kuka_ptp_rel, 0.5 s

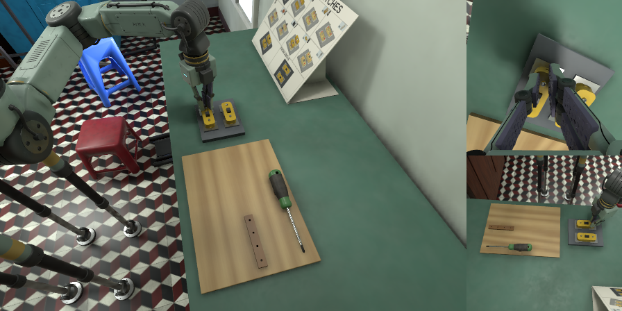R joints -86 97 78 114 -101 -97 29, 614 209 56, 1 -1 -100, 85 53 0, 12. Torso joints 546. Camera 650 -358 552, 5 58 -81, 99 -11 -2

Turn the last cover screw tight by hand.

PTP_REL {A1 0.14, A2 0.38, A3 0.32, A4 -0.17, A5 -0.28, A6 0.05, A7 -4.51}
GRIP(0.0)
